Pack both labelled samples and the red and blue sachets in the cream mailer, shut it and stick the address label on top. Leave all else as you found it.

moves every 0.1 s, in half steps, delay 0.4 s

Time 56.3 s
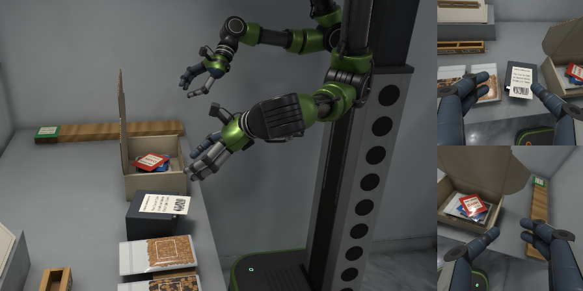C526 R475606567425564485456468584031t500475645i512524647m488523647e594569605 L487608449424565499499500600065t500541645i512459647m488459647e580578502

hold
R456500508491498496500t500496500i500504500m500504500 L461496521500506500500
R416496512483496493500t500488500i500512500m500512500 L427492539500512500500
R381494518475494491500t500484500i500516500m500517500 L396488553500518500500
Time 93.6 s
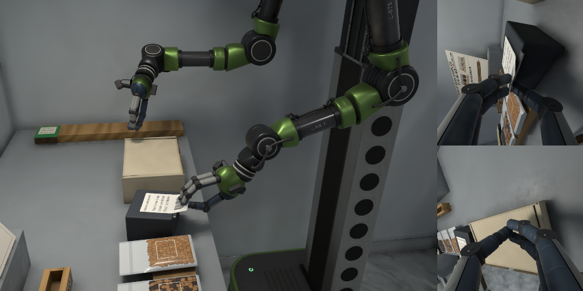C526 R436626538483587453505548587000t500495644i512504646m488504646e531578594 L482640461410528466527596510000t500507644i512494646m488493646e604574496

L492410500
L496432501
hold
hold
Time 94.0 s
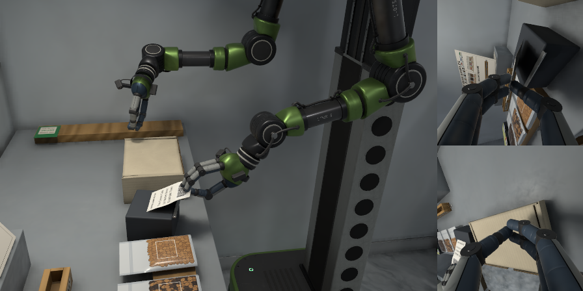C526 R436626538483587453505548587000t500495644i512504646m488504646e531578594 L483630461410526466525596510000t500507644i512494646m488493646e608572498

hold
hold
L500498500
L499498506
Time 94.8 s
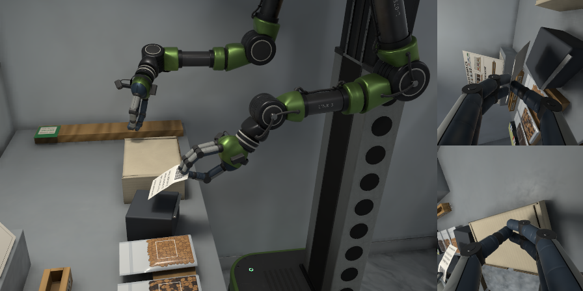C526 R436626538483587453505548587000t500495644i512504646m488504646e531578594 L482620461410526466524596510000t500507644i512494646m488493646e610571498

L454498636500484502500
L453498638500484502500
L455498640500484500500
Ri500498499 L455496642500486500500
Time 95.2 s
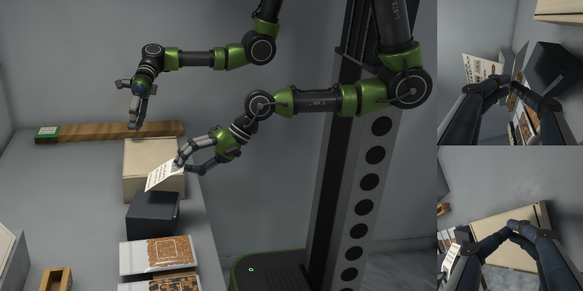C526 R436626538483587453505548587000t500495644i512504646m488504646e531578594 L479620470411527463525596510000t500507644i512494646m488493646e609572488

L455496640502486500500
Rt500502499 L453498638502486500500
L457502630502486500500
L461506617500488500500
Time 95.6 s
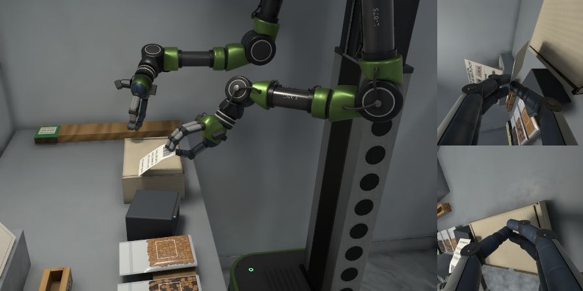C526 R436626538483587453505548587000t500495644i512504646m488504646e531578594 L471620490415526455523597512000t500507644i512494647m488493646e593577479

Rt500501500 L471518586500490500500
L484530554
L495540526503498496500
L504544511506500491500
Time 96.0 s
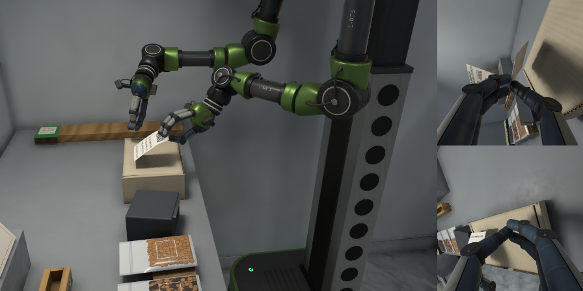C526 R436626538483587453505548587000t500496644i512503646m488504646e531578594 L463621513419526448522597514000t500507644i512494647m488493646e574580486

L511544506511500484500
L516544503517500477500
L520542504522500472500
L520540502524500468500
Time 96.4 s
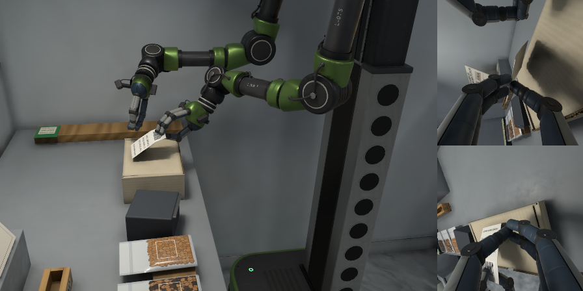C526 R436626538483587453505549587000t500496645i512503646m488504646e531578594 L460624522421526445521597514000t500507644i512494647m488493646e565580494

Ri500499499 L516530501519500475500
L510516500511500484500
hold
Lt500495498i500507497m500506497
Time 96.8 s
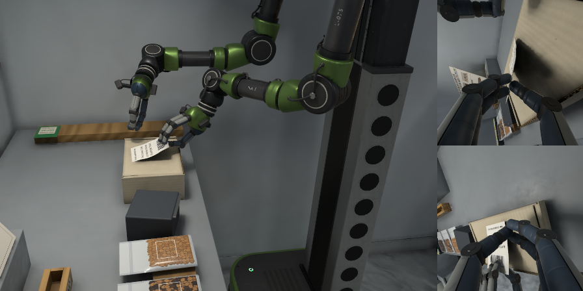C526 R436626538483587453505548587000t500496645i512503646m488504646e531578594 L462632523425540447533592523000t500507644i512494647m488493646e564580494

L502500500
hold
R503500494
R509510465
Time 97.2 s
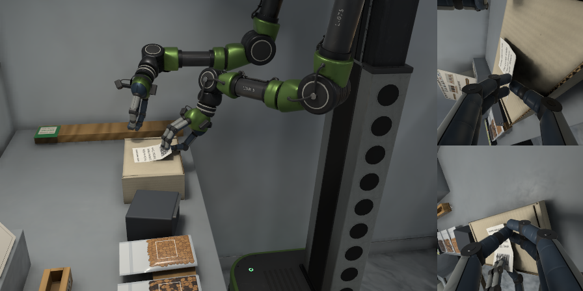C526 R436626538483587453505548587000t500496645i512504646m488504646e531578594 L464636523429550450541587528000t500507644i512494647m488493646e564580494

R515520430500498500500
R521530402
R522534396
R518540416500498500500
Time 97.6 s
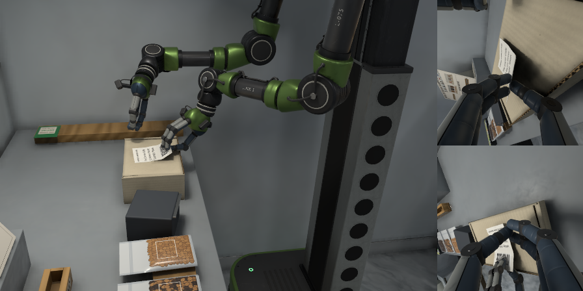C526 R436626538483587453505549587000t500496645i512504646m488504646e531578594 L464636523429550450541587528000t500507644i512495646m488493646e564580494

R515544442
R508544467
R505538485
R503518493
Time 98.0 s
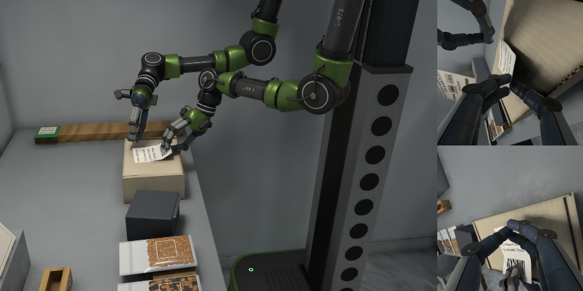C526 R438631524484587453504548587000t500496645i512504646m488504646e530577591 L464636523429550450541587528000t500507644i512495646m488493646e564580494

R507496497
R518484501
R534480504 L500500500
R549484509 L498500500
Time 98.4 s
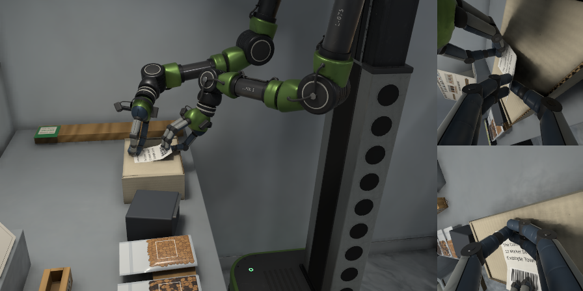C526 R439637519484587453503548587000t500496645i512504646m488503646e528577589 L464636523429550450541587528000t500507645i512495646m488493646e564580494

R557494511 L496500499500500502500
R547510509 L496500499
R529526506 L496502497
R514536503 L496502497500500502500
